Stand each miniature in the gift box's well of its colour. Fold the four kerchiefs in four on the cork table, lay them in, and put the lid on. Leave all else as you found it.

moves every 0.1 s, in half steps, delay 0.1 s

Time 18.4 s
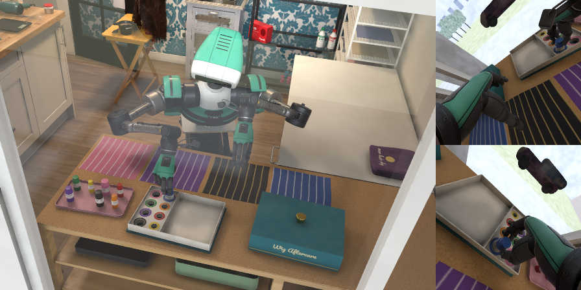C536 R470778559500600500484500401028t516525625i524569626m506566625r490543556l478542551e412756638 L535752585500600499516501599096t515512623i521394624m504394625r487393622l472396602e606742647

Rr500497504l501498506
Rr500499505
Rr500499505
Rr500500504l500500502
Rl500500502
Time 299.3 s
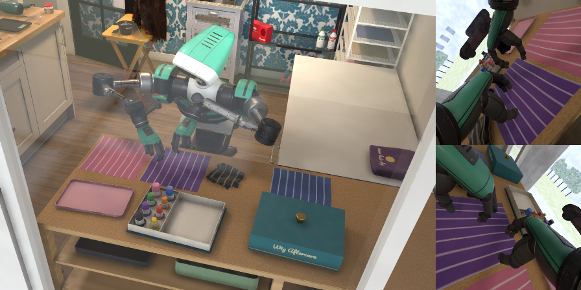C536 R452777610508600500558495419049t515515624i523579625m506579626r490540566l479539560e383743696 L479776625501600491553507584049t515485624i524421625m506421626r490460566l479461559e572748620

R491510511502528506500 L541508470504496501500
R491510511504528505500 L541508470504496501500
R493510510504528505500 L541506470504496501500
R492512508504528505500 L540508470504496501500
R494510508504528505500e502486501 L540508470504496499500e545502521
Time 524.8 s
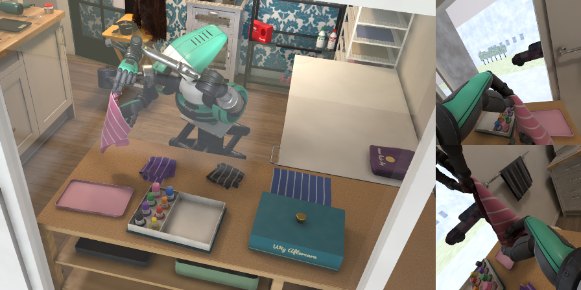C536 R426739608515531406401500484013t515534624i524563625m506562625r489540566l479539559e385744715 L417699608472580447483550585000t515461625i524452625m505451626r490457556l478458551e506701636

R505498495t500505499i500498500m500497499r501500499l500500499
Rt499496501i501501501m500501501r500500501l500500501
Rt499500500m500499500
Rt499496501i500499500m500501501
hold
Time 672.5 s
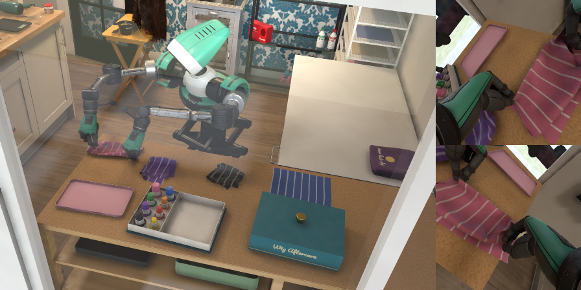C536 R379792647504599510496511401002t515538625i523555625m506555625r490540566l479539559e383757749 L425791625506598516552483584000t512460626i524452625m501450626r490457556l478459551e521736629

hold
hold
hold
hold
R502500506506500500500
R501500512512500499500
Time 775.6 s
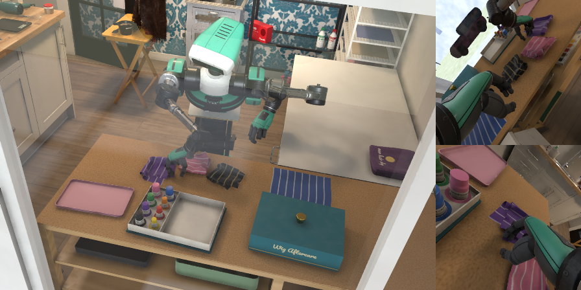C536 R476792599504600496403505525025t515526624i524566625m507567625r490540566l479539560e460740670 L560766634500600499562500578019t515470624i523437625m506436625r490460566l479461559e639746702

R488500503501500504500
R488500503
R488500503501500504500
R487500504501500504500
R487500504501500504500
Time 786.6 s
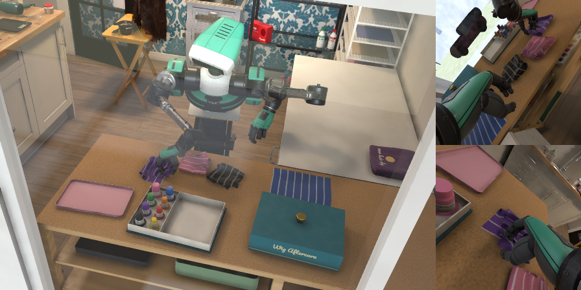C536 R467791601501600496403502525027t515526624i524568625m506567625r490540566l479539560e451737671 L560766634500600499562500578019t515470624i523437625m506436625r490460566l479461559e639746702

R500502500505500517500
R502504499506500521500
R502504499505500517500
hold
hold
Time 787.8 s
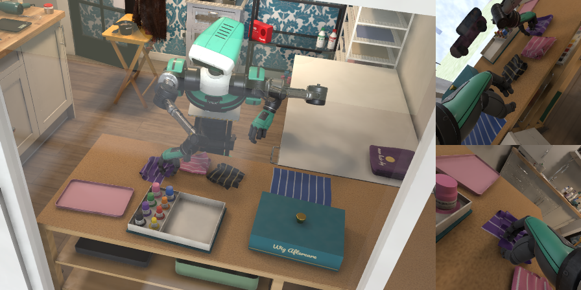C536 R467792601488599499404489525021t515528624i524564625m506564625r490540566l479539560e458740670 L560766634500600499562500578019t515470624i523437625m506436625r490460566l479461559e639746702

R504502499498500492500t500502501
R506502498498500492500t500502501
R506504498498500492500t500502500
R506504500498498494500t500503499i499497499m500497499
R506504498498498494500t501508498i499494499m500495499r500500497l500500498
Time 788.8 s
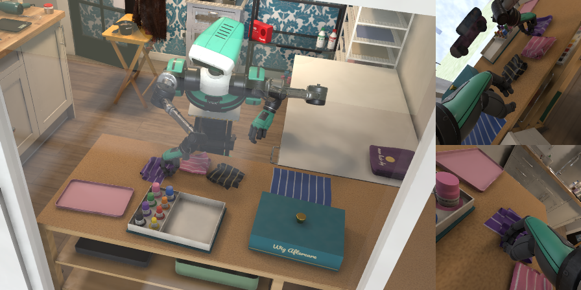C536 R469793600496600497403497524000t516541622i523554623m506556623r490540562l479540556e455740670 L560766634500600499562500578019t515470624i523437625m506436625r490460566l479461559e639746702

Rt499496501i500502501r500501498l500500498
Rt500496502m500501501l500500499
Rr500501501l500500501
Rt500496501i501506501m500506501r500499504l500499504
Rt500495501i501506501m500507501
Rt500494502m500507502
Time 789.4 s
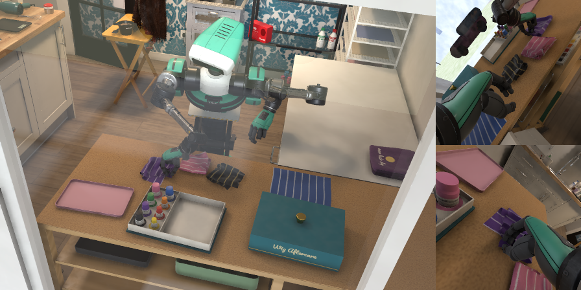C536 R469793600496600497403497524006t515536623i524558625m506558624r491540562l479539556e455740670 L560766634500600499562500578019t515470624i523437625m506436625r490460566l479461559e639746702

Rr500500502l500500502
Rt499495501
Rm500503501r500500502l500500502
Rt499495501i500499500
hold
R502498499t499490501i500505500m500508501
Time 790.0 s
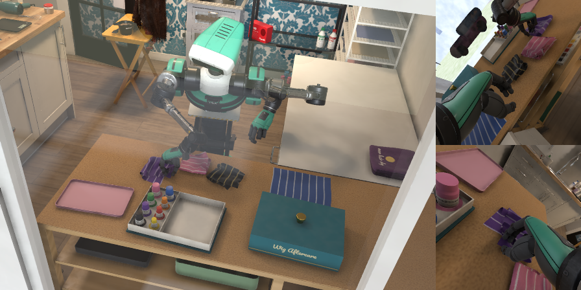C536 R469793600496600497403497524013t515533624i524561625m506561625r491540565l478539560e455739670 L560766634500600499562500578019t515470624i523437625m506436625r490460566l479461559e639746702

R506492498501500502500t499486500i500507500m500511501
R508486500t500487500m501510500
R504484499t501497500m500503500
R498486501t501504500m500497500
R492490502m500496500
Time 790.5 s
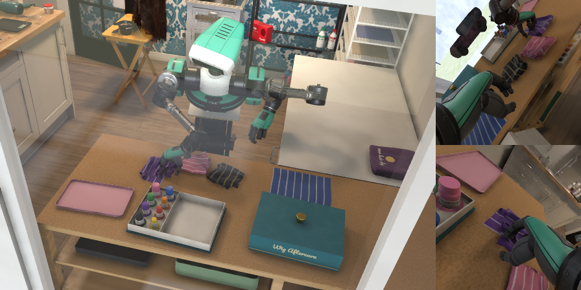C536 R470790600495600497403496524033t515521625i524567625m506572626r491540565l478539560e457739670 L560766634500600499562500578019t515470624i523437625m506436625r490460566l479461559e639746702

R490494503
R488498503
R487500504
R487502504
R488504503
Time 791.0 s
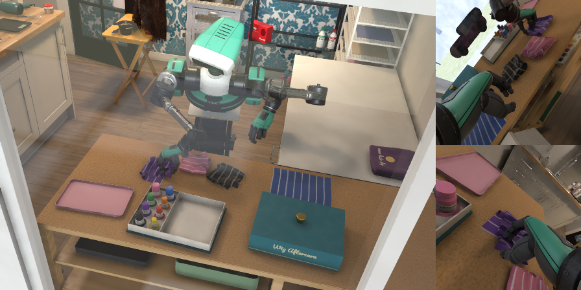C536 R467790601495600497403496524028t515525625i524567625m507568626r491540565l478539560e454738671 L560766634500600499562500578019t515470624i523437625m506436625r490460566l479461559e639746702

R492508502
R498510501
R500508500
R500504500
R501502502
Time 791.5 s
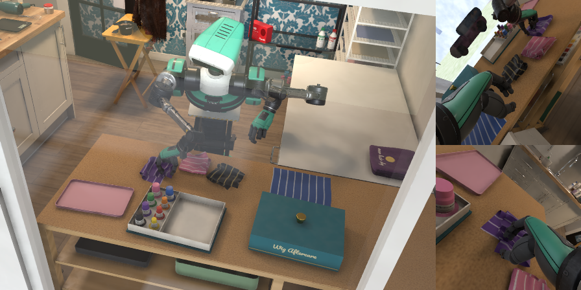C536 R466791601495600497403496524028t515525625i524567625m507568626r491540565l478539560e453739671 L560766634500600499562500578019t515470624i523437625m506436625r490460566l479461559e639746702

hold
hold
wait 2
R502498499502500506500t500502500i500499500m500499500
R504498499503500510500t500506499i499497500m500497499l501500499
R508500500t500503500i500498500l501500500
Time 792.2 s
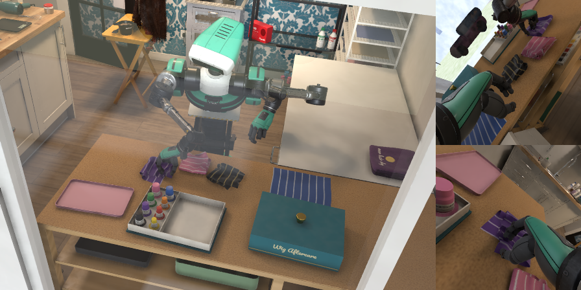C536 R466792601493600498403494524026t515526625i524567625m507568626r491540565l478539560e453739671 L560766634500600499562500578019t515470624i523437625m506436625r490460566l479461559e639746702

R506500500501500504500t500503499
R504502499499500496500t500507498i500497499m500496499r499500499l500500499e502494501
R500502500497500490500t500501500i500499500m499500500r500500501l499500500
R498502501496500487500t500504499i499497499m500499499r500500499l500500499
R497502503496500485500t500507498i499496499m500497499r500500497l501500497
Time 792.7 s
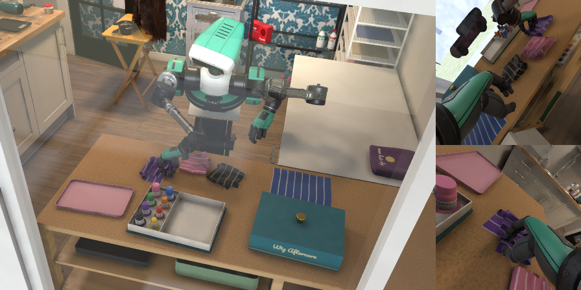C536 R467792601495600497403495524016t515532624i524564625m506564625r490540566l478539559e455739671 L560766634500600499562500578019t515470624i523437625m506436625r490460566l479461559e639746702

Rt500497501i500501500m500500501r500500501l500500501
hold
Rr500500502l500500502
Ri501503501
hold
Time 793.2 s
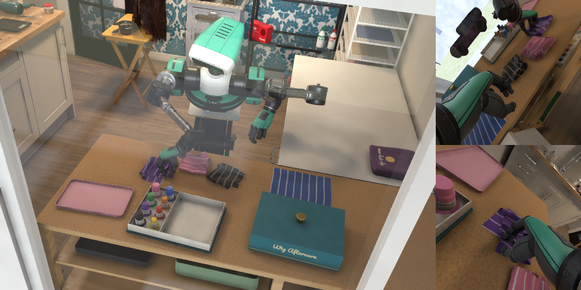C536 R467792601500600496403501524019t515530624i524564625m506564625r490540566l479539560e451738671 L560766634500600499562500578019t515470624i523437625m506436625r490460566l479461559e639746702

hold
Ri500501501
Rt500505500i500497501m500497501
R502502499t500506500i500495500m500496500
R506504498i500493500m500495500
R508504498499500498500t500505500i500493500m500495500
R508504498t500505500i500493500m500495500
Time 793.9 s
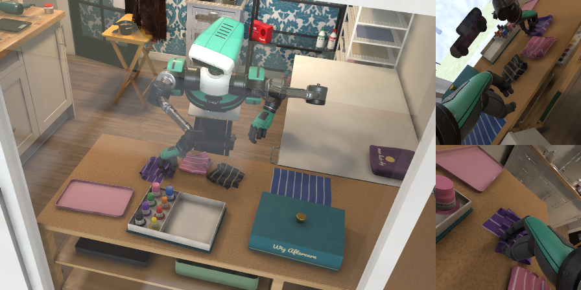C536 R467792601500600496403501524010t515535625i524560626m506560625r490540566l479539560e452738671 L560766634500600499562500578019t515470624i523437625m506436625r490460566l479461559e639746702

R508504498501500496500t500505500i500492499m500495500
R508504498501500496500t500505500i500493499m500495500
R506504498499500496500t500506500i499493499m500495500
R506504500t500508499m500494499
R506504500m500499499
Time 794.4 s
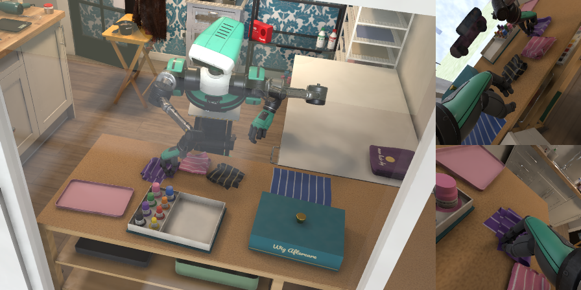C536 R468792601502600496403503525000t515539626i525552626m506554626r490540566l479539560e452738671 L560766634500600499562500578019t515470624i523437625m506436625r490460566l479461559e639746702

Rt501509497i499496499m500496498
Rt502514495i499495498m499494497r500500498l500500498
Rt502517493i498493497m499491496r500500497l501500497
Rr500500497
Rt503512495r500500497l501501497
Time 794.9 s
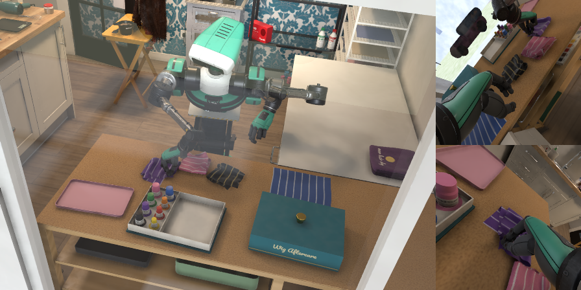C536 R469792601502600496403503524000t514545624i524547625m506551625r490540564l479539558e452738671 L560766634500600499562500578019t515470624i523437625m506436625r490460566l479461559e639746702

Rm500495498r500500497
Rr500500497l500500498
Rr500500497l500500498
Rl500500498
Rr500501498l500501498
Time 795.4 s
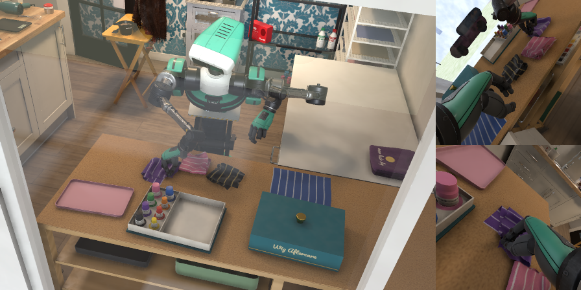C536 R469793601502600496403504524000t515545624i524547625m506551625r491540560l479539554e452738671 L560766634500600499562500578019t515470624i523437625m506436625r490460566l479461559e639746702

Rr499501498l500501498
hold
R500498500t502517493i496492496m499493496r500501499l500501499
R500496500t502518492i496491496m499492495
R500492500r500502499
R500486500
R500482500t503517493
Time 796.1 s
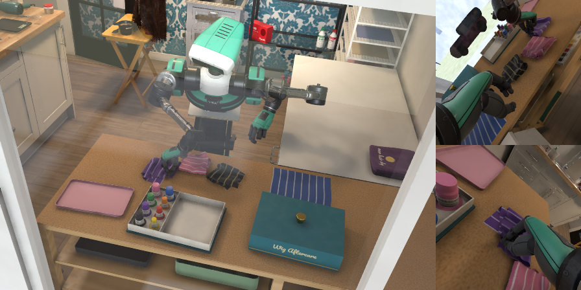C536 R469792601503600496403504524000t514546623i524548625m506551624r490542557l478541551e452738671 L560766634500600499562500578019t515470624i523437625m506436625r490460566l479461559e639746702

R500482500
R500484500
R500486500m499491496
R500490500
hold
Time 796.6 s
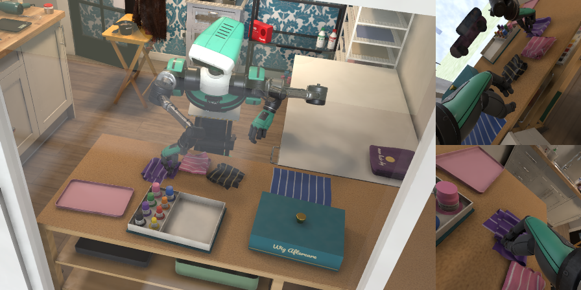C536 R469788600503600495403504524000t514547623i524548625m506551625r490543556l478541551e453737671 L560766634500600499562500578019t515470624i523437625m506436625r490460566l479461559e639746702

R501498502
Rt502510496i498496498m500495497
Rt502507498i499498499m500496498l500501499
Rt502501499i500501500m500499500r499501499
Rt502499499m500499500r500500502l500499502
Rm500500499r500499504l501498504
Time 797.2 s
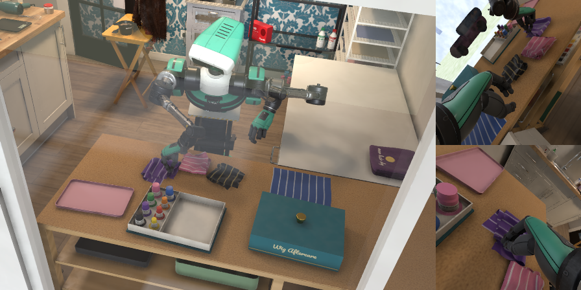C536 R469787601503600496403504524000t515546624i524550625m505551625r490543556l478542551e453736671 L560766634500600499562500578019t515470624i523437625m506436625r490460566l479461559e639746702

Rt501501499i500499500
R500498500500492500500t501498500i501503501m500503500r500499503l501499502
R500498500500482500500t501488501i502511502m500511502r500498503l500499503
R502496499500472500500t501479501i502518501m500515501r500499505l500499504
R502494499500464500500t500480500i500518500m500517500r500499505
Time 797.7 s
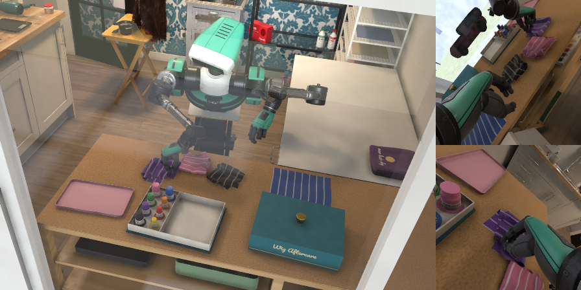C536 R470787600503600496402503519000t515541623i525554626m505555625r490541561l479540555e451736672 L560766634500600499562500578019t515470624i523437625m506436625r490460566l479461559e639746702

R504492499500460500500t500488500i499512499r500500502e468480511
R504492499500460500500i498505499m500505500r500500502l500500502e468480513
R504494499500460500500r500500501e469478515
R504492499500458500500
R502494499500458500500t499501501m501499500
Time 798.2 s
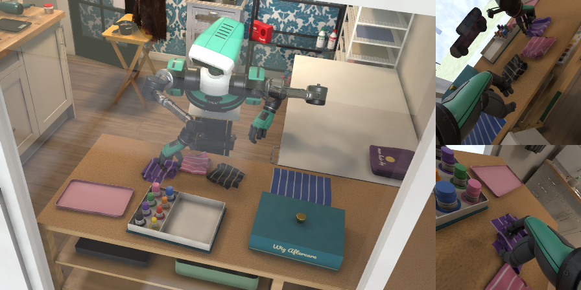C536 R470786600504600497401503486034t516522624i524571626m505572626r490540566l478539560e444731674 L560766634500600499562500578019t515470624i523437625m506436625r490460566l479461559e639746702

R502492499500460500500
R502494499500460500500
R504494499500460500500
R504494499499460498500
R504494499499460498500
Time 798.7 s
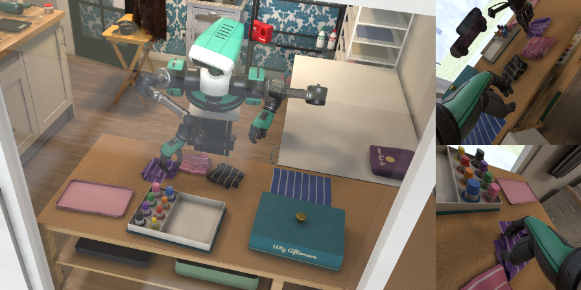C536 R471785600504600499412503452033t515523625i524571626m506571626r490540566l478539560e435729678 L560766634500600499562500578019t515470624i523437625m506436625r490460566l479461559e639746702

R504494499500460500500
R506494498498460501500e471496516
R506496498498458501500
R504496499500458500500
R506498498500460500500
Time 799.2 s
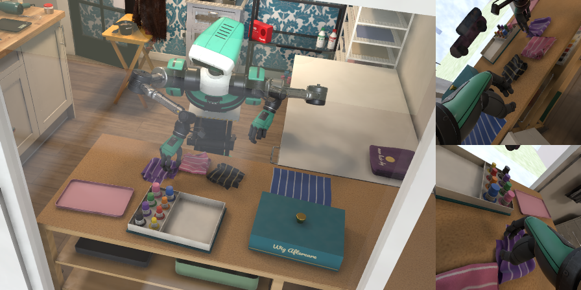C536 R472783599504600499434502425033t515523625i524571626m506571626r490540566l478539560e428729682 L560766634500600499562500578019t515470624i523437625m506436625r490460566l479461559e639746702

R508496498499460498500e475500515
R506498498499460498500
R506498498499460498500
R506500498500460500500
R506500498500460500500
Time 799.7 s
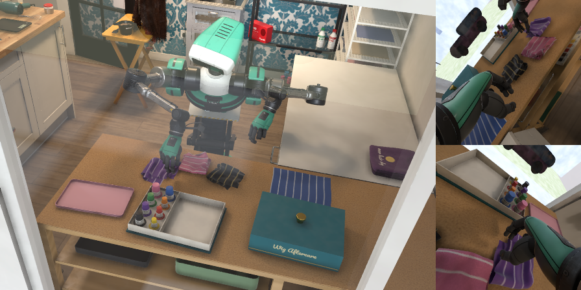C536 R474783599504600501464503407033t515523625i524571626m506571626r490540566l478539560e422730685 L560766634500600499562500578019t515470624i523437625m506436625r490460566l479461559e639746702

R506500498500460500500
R506500498499460498500
R506500498498458499500
R506502498498458499500e487512506
R505502496500460500500
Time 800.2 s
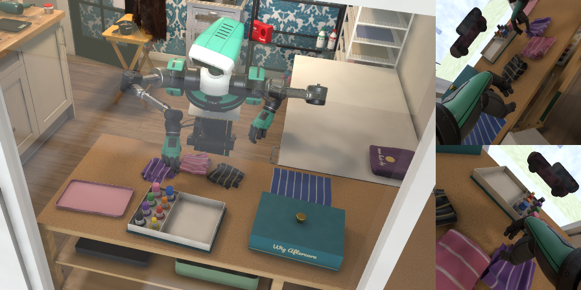C536 R475783598503600503499503400033t515523625i524571626m506571626r490540566l478539560e417734687 L560766634500600499562500578019t515470624i523437625m506436625r490460566l479461559e639746702

R503502497500460500500
R504504499500460500500
R504504499499460498500
R504504499499460498500
R502504499500460500500
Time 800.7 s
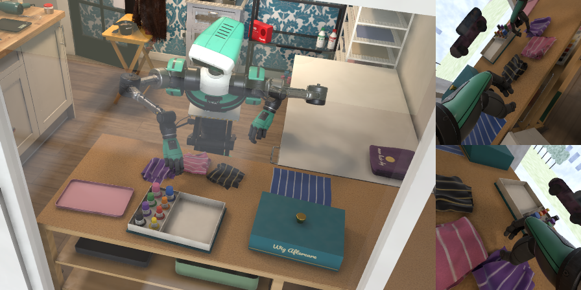C536 R476784598502600503534502406033t515523625i524571626m506571626r490540566l478539560e416738687 L560766634500600499562500578019t515470624i523437625m506436625r490460566l479461559e639746702

R504504499500458500500
R504506499500458500500e506518492
R500506500498460501500
R500506500498460501500
R500504500499460498500
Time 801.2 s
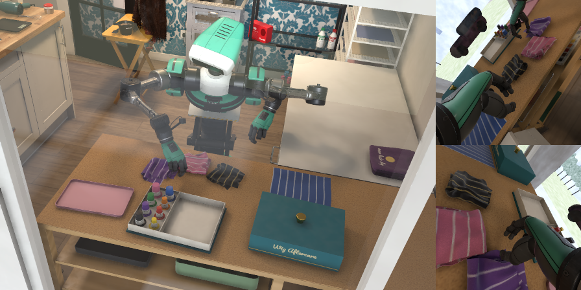C536 R477786597501600504564502424033t515523625i524571626m506571626r490540566l478539560e417743685 L560766634500600499562500578019t515470624i523437625m506436625r490460566l479461559e639746702

R501506502500458500500
R500506500500460500500
R500506500500460500500
R500506500500460500500e530506481
R500506500500458500500
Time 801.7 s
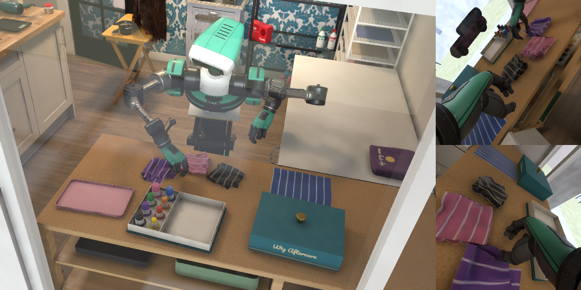C536 R477787597500600504587502450033t515523625i524571626m506571626r490540566l478539560e421748681 L560766634500600499562500578019t515470624i523437625m506436625r490460566l479461559e639746702

R500502500500466500500
R501504502500478500500
R500502500500488500500
hold
hold
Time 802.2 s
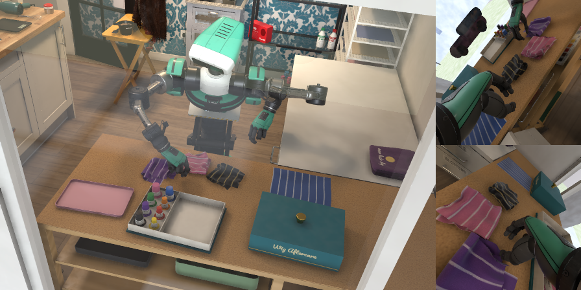C536 R477789597500600504596501474033t515523625i524571626m506571626r490540566l478539560e427749678 L560766634500600500562500578019t515470624i523437625m506436625r490460566l479461559e639746702

hold
R490504503
R481508505
R474508505
R474504505
